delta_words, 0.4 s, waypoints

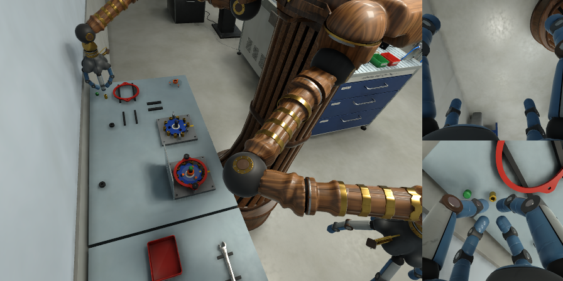R -512 825 1029, 0 100 0, 46 0 -89, 25, tips 0 -22 179, 22 0 178, 0 23 179, -22 0 179. L 509 652 179, 0 100 0, -85 0 52, 195, tips 0 110 179, 110 0 179, 0 -110 179, -110 0 179. Base. Camera 1763, 7 77 64, 100 -9 0

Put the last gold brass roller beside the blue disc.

R down 58 tipaway 0 open 1t500500500i500500500m500500500r500500499 L right 0 B500500500
